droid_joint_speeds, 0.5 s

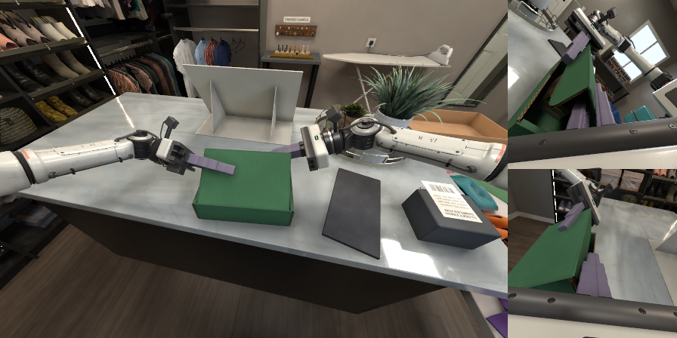R joints 83 46 -95 88 -25 43 -82, 525 -24 105, 7 93 -37, 100 -7 1, 0. L joints 83 44 -105 75 0 71 -52, 467 60 115, -26 -96 -12, -54 4 84, 10. Torso joints 382. Base. Head 0 45. Camera 152 0 434, 71 0 -70, 0 -100 0

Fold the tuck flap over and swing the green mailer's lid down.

[-0.04, -0.02, 0.01, -0.05, 0.00, 0.02, -0.04, 1.00, -0.04, -0.06, -0.02, -0.11, 0.05, 0.06, 0.12, 1.00, 0.000, 0.000, 0.000, 0.000, 0.00, 0.00]
